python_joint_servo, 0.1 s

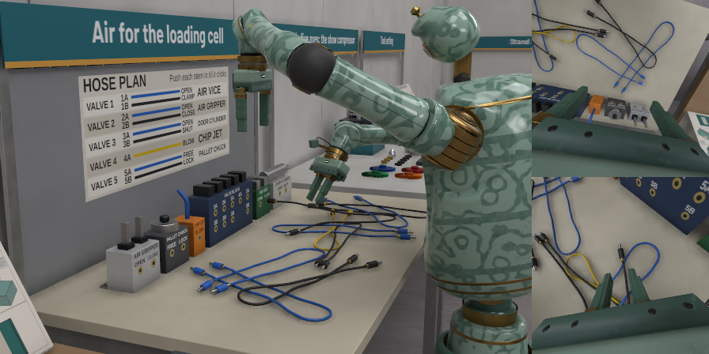R joints 70 60 -68 114 -118 68 -29, 507 -187 102, 28 50 -82, 87 -50 0, 28. L joints 133 37 -100 84 162 -129 95, 517 218 360, 0 0 -100, 0 100 0, 110. Torso joints 273. Base. Camera -88 1547 532, 39 -90 -20, -92 -40 0
right.servo_j([1.220, 1.043, -1.181, 1.995, -2.053, 1.179, -0.509])
right.gripper.move(0.028)
left.servo_j([2.322, 0.644, -1.737, 1.467, 2.822, -2.258, 1.650])
left.gripper.move(0.110)
torso.move(0.273)
base.move(0.000, 0.000, 0.000)

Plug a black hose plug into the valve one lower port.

right.servo_j([1.220, 1.027, -1.184, 1.984, -2.062, 1.179, -0.503])
